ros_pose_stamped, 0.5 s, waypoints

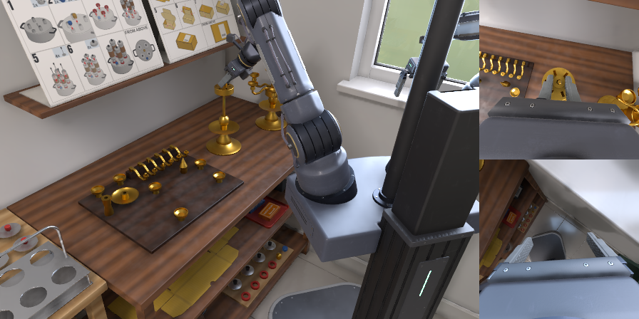R 307 -272 304, 26 -5 -97, -17 -99 0, 110. L 591 308 271, 45 46 -76, 71 -70 0, 24. Base. Camera -704 604 799, 81 -23 -54, -25 -97 3
right_pose: {position: {x: 0.3067, y: -0.2715, z: 0.3040}, orientation: {x: 0.988, y: -0.086, z: 0.130, w: 0.012}}
right_gripper: {position: 0.1100}
left_pose: {position: {x: 0.5914, y: 0.3080, z: 0.2707}, orientation: {x: -0.866, y: -0.362, z: -0.318, w: 0.133}}
left_gripper: {position: 0.0235}
base: {forward: 0.0000, left: 0.0000, turn_left: 0.000}

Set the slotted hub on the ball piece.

right_pose: {position: {x: 0.3069, y: -0.2714, z: 0.3039}, orientation: {x: 0.988, y: -0.086, z: 0.130, w: 0.012}}
left_pose: {position: {x: 0.5911, y: 0.3084, z: 0.1895}, orientation: {x: -0.866, y: -0.361, z: -0.319, w: 0.135}}
left_gripper: {position: 0.0003}
